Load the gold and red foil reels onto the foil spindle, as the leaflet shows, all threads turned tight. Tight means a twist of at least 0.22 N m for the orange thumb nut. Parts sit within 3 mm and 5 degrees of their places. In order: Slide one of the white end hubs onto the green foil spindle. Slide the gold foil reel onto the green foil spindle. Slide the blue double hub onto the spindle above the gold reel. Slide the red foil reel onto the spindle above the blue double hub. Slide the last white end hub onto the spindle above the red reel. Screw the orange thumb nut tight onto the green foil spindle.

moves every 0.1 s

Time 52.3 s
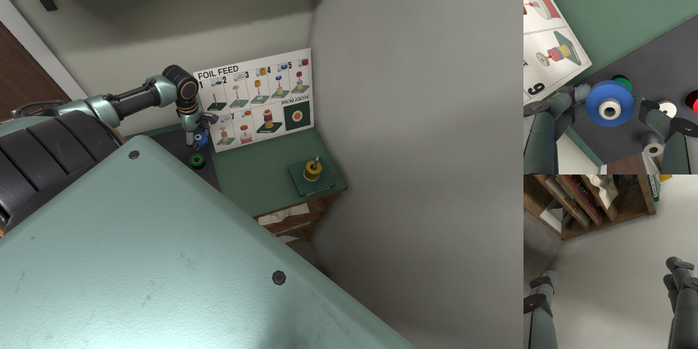C562 R555699226521552583538418542126t500425646i512574647m488574647e517600147 L452669376499600501475500403048t500533646i512469647m488467647e403589317 E539561

L554485491
L554486491
L554487491
L555488490
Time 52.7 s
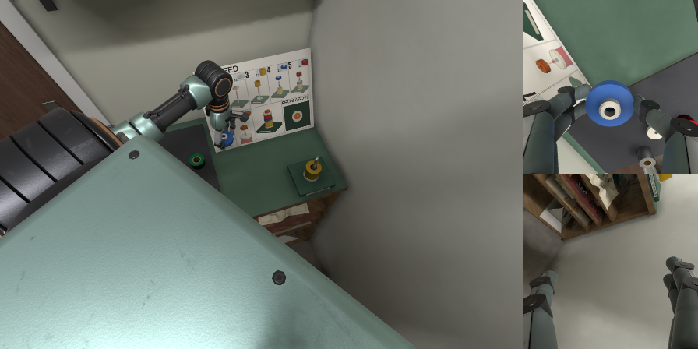C562 R554699226521552583538418542126t500425646i512574647m488574647e516600147 L475663372500600500475500403048t500533646i512469647m488467647e419607314 E539561

L554489490
L555491490
L555492490
L555493490
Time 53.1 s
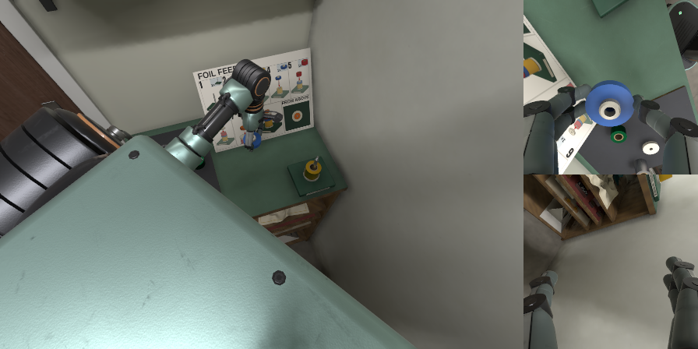C562 R554699226521552583538418542126t500425646i512574647m488574647e516600147 L498660368500600500475500403048t500533646i512469647m488467647e444620311 E539561

L555494490500500499500
L556495490
L554497490500500500500
L553498491
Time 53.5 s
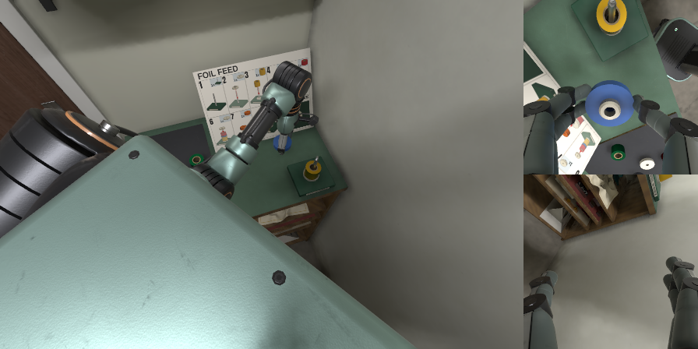C562 R554699226521552583538418542126t500425646i512574647m488574647e516600147 L522658364500600500475500403048t500533646i512469647m488467647e471622306 E539561

L548500492
L539502493
L526503494
L514502497
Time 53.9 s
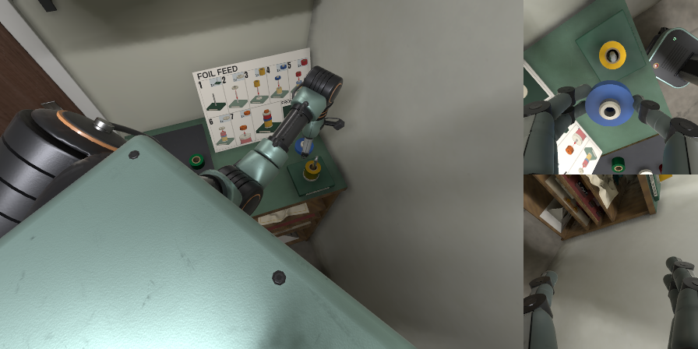C562 R554699226521552583538418542126t500425646i512574647m488574647e515600147 L536659362500600500475500403048t500533646i512469647m488467647e486619303 E539561

L505500499
L500499499
hold
hold
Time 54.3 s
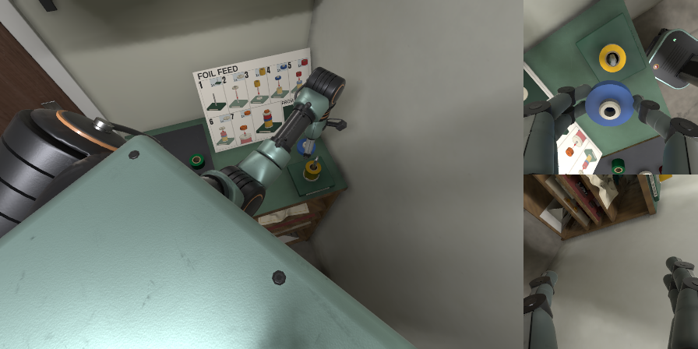C562 R554699226521552583538418542126t500425646i512574647m488574647e516600147 L537660362500600500475500403048t500533646i512469647m488467647e487618302 E539561

hold
hold
L498500500
hold
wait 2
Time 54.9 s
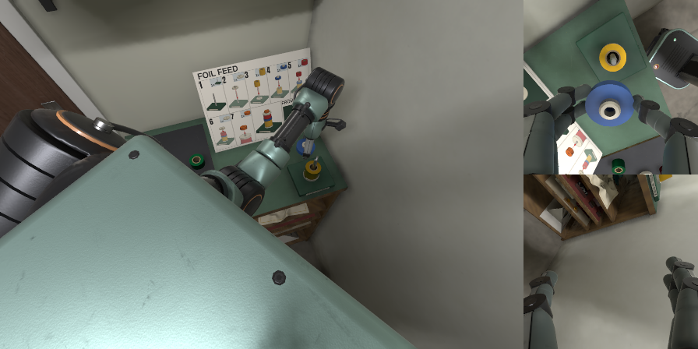C562 R554699226521552583538418542126t500425646i512574647m488574647e516600147 L537660362500600500475500403048t500533646i512469647m488467647e487618302 E539561

L508499496
L517499494
L523500492
L523503492
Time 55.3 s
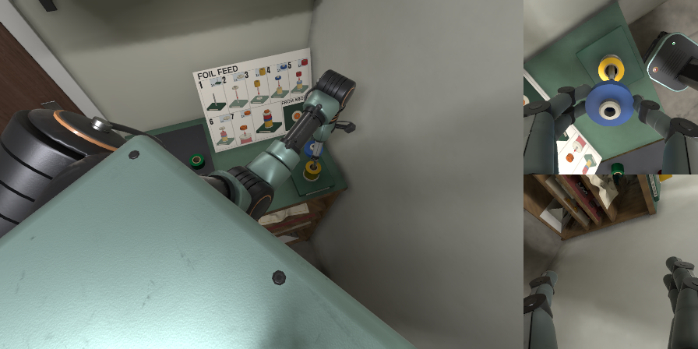C562 R554699226521552583538418542126t500425646i512574647m488574647e516600147 L544660359500600500475500403048t500533646i512469647m488467647e492617301 E539561

L516508494
L506512497
L500516499
L499520499
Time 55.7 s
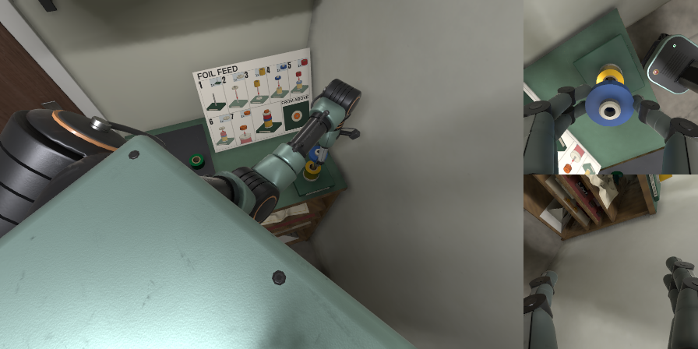C562 R554699226521552583538418542126t500425646i512574647m488574647e516600147 L548666358500600500475500403048t500533646i512469647m488467647e494616300 E539561

L499524500
L499528500
L499528499
L499527499
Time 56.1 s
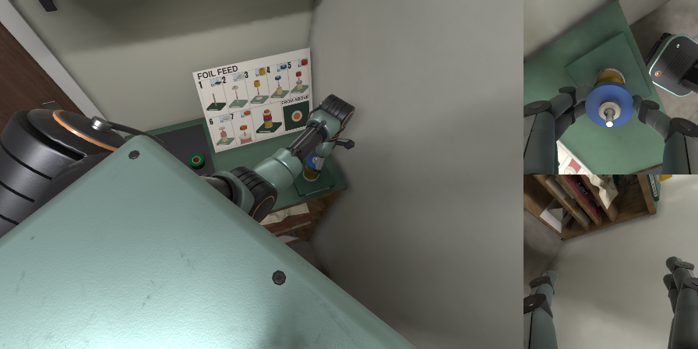C562 R554699226521552583538418542126t500425646i512574647m488574647e516600147 L548679358500600500475500403047t500532646i512471646m488467647e493616301 E539561

L498519500
L498512500
L498506500
hold
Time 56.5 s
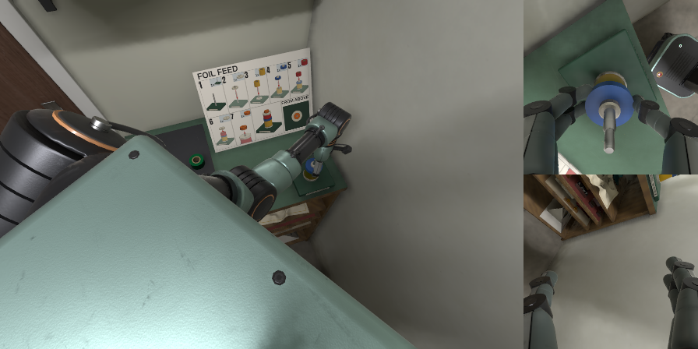C562 R554699226521552583538418542126t500425646i512574647m488574647e516600147 L548684358500600500475500403047t500532646i512471646m488467647e493616301 E539561

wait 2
Lt500490498i500506499m500509499
Lt500496500i500502500m500503500
Lt500501500i500499500m500499500
Lt500502500i500498500m500498500
Lt500503500i500497500m500497500
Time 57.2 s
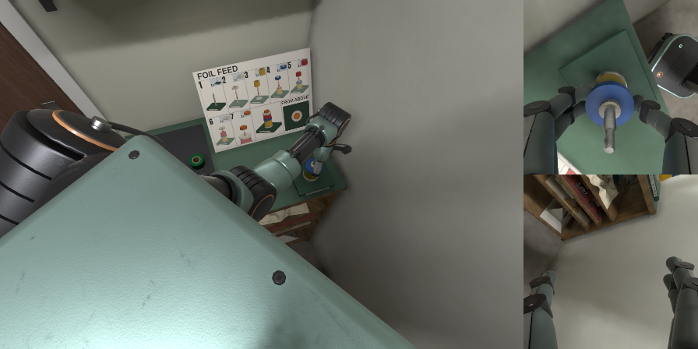C562 R554699226521552583538418542126t500425646i512574647m488574647e516600147 L548684358500600500475500403050t500534646i512469647m488465647e493616301 E539561

Lt500504500i500496500m500496500
Lt500509500i500488500m500492500
Li500490500m500494500
hold
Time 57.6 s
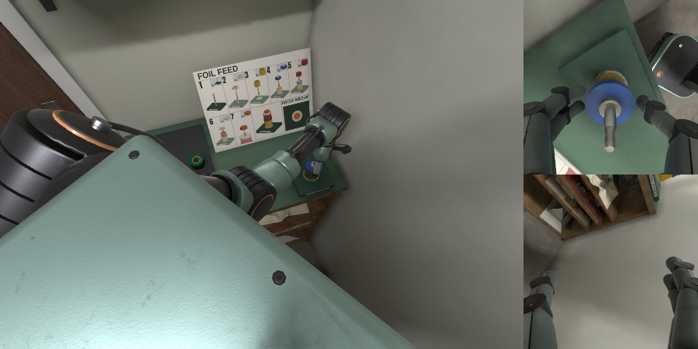C562 R554699226521552583538418542126t500425646i512574647m488574647e516600147 L547684358500600500475500403065t500542646i512460647m488459647e493616301 E539561

Li500498500
hold
hold
L500497500
L500490500
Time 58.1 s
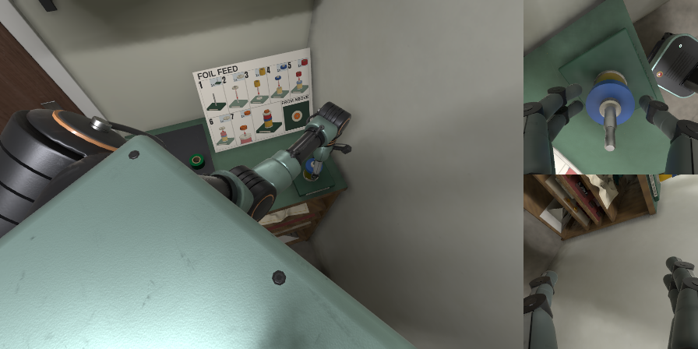C562 R554699226521552583538418542126t500425646i512574647m488574647e516600147 L548683358500600500475500403069t500544646i512458647m488458647e493616301 E539561

L499481499
L495476499500499500500
L488475501500497500500
L475477503500495500500
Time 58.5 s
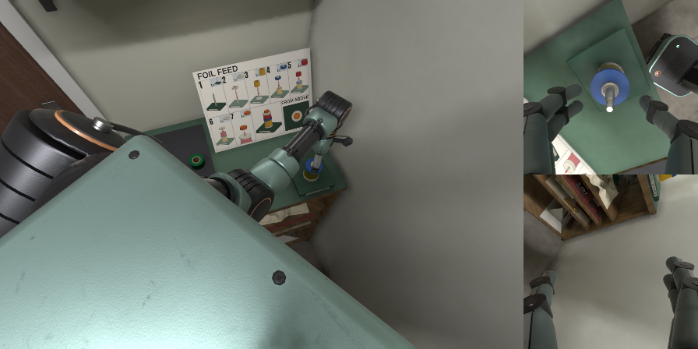C562 R554699226521552583538418542126t500425646i512574647m488574647e516600147 L544673359500600500478500402069t500544646i512458647m488458647e491617300 E539561

L461480505500494500500
L452485507499493500500
L448489507499491500500
L448494507500490501500
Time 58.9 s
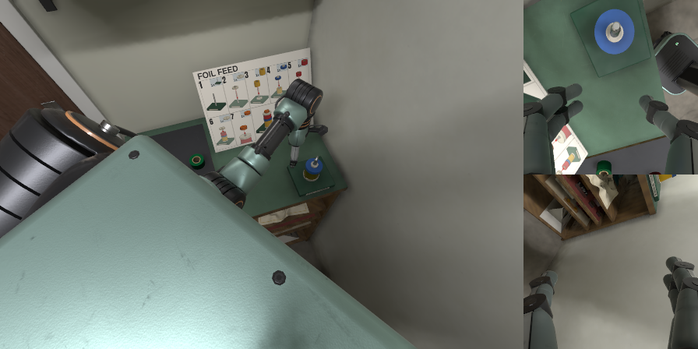C562 R554699226521552583538418542126t500425646i512574647m488574647e516600147 L524667362501600500490500401069t500544646i512458647m488458647e477622301 E539561

L448497507500490501500
L447499507500489500500
L447501507500488500500
L446503507500488500500
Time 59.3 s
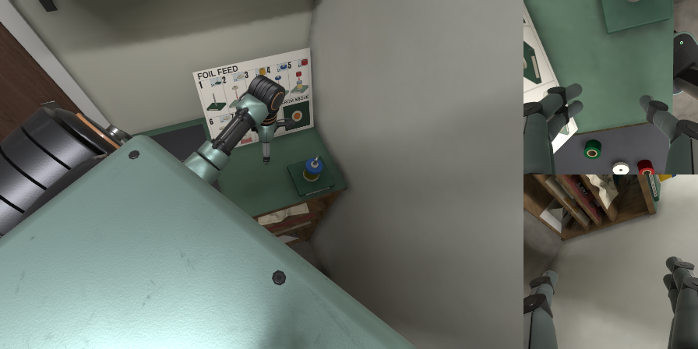C562 R554699226521552583538418542126t500425646i512574647m488574647e516600147 L502667365500600501506500400069t500544646i512458647m488458647e454624305 E539561

L448505507499489500500
L447507507499488500500
L449508507500488500500
L449509507500489500500
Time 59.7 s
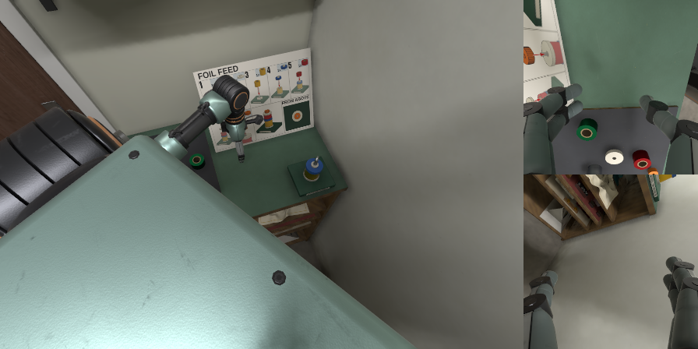C562 R554699226521552583538418542126t500425646i512574647m488574647e516600147 L480671369500600500524500403069t500544646i512458647m488458647e430617308 E539561

L448510507500489500500
L449512506500489500500
L449514506500489500500
L451515507500490500500
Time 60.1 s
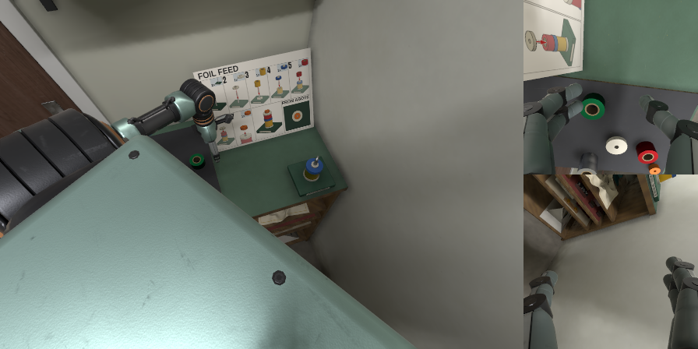C562 R555699226521552583538418542126t500425646i512574647m488574647e517600147 L458677372500600500539500408069t500544646i512458647m488458647e411603311 E539561

L452516507500491500500
L454517506500492500500
L461516505501493500500
L471514503501495501500
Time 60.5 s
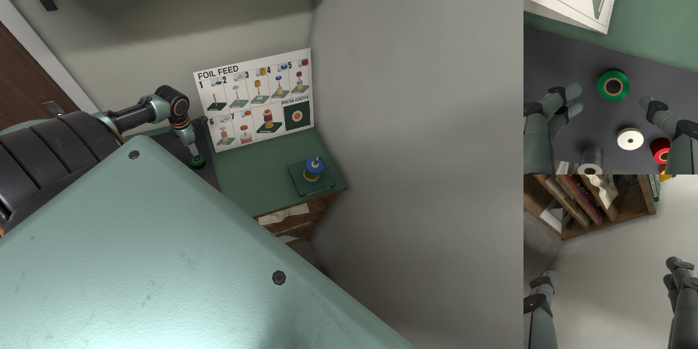C562 R555699226521552583538418542126t500425646i512574647m488574647e517600147 L439684375500600500550500413069t500544646i512458647m488458647e403594312 E539561

L482510502
L492505500500499500500
hold
hold
L501499500
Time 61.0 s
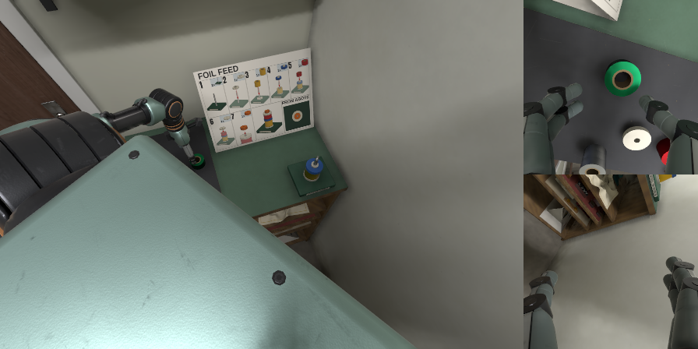C562 R555699226521552583538418542126t500425646i512574647m488574647e516600147 L435686375500600500551500414069t500544646i512458647m488458647e402594312 E539561

hold
B500499501
B500493509
B501481524
B502468540
